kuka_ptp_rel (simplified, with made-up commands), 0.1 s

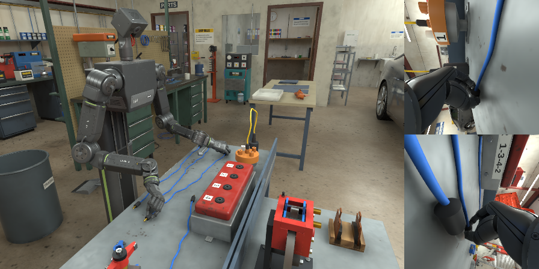R joints -16 20 -13 102 -47 -68 26, 379 -377 12, -8 -76 -64, 99 -15 5, 3, tips 12 28 104, 14 52 105, 6 37 58, -8 34 52, -17 33 47. L joints -4 12 -20 93 -49 -56 21, 478 273 15, 18 71 -68, -98 13 -13, 12, tips 13 -27 104, 20 -51 106, 5 -52 105, -8 -34 53, -18 -33 48. Torso joints 825. Base. Camera 894 -1053 647, -37 86 -35, 92 39 -2

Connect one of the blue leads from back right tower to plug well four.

R: PTP_REL {A1 -0.20, A2 0.00, A3 0.02, A4 0.81, A5 -0.08, A6 -0.39, A7 -0.28}
R: GRIP(0.0)
L: PTP_REL {A1 -0.06, A2 0.00, A3 0.00, A4 0.49, A5 0.19, A6 -0.29, A7 -0.38}
L: GRIP(0.0)
L: SET_ring({ring_x -1.0, ring_y 0.0, ring_z -1.1})
L: SET_little({little_x 0.4, little_y 0.0, little_z -1.2})
